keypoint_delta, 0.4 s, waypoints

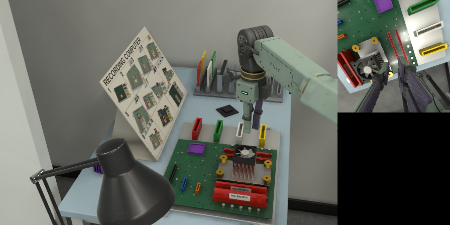R 187 659 948, -1 100 0, 59 1 81, 17. Base. Camera 809, -3 54 84, 100 5 0

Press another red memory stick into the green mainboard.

R540513644492501513511500492 B500500500
